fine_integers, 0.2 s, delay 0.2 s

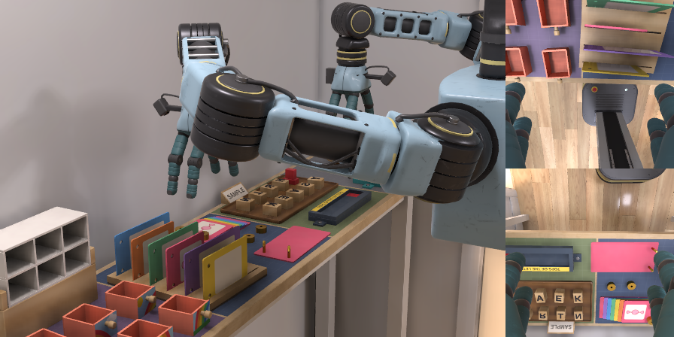R 400 -259 1053, 0 0 -100, 0 100 0, 112, tips 19 -66 131, 19 66 131, -19 66 131, -19 -66 131. L 484 160 1054, 0 0 -100, 0 -100 0, 112, tips 19 66 131, 19 -66 131, -19 -66 131, -19 66 131. Base. Camera -215 1239 1455, 47 -83 -29, -87 -49 -1
39966,-25883,105290,1,-31378,0,11170,1856,-6583,13116,1857,6569,13122,-1857,6569,13122,-1857,-6567,13122,48445,16042,105410,-31409,2,62,11170,1857,6610,13104,1857,-6607,13105,-1857,-6607,13105,-1857,6614,13101,0,0,0

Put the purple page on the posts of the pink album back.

39931,-25973,105257,3,-31380,-2,11170,1856,-6583,13117,1857,6567,13123,-1857,6567,13123,-1857,-6567,13123,48414,15948,105528,-31409,1,62,11170,1857,6610,13104,1857,-6607,13105,-1857,-6607,13105,-1857,6614,13101,7978,-4999,-108
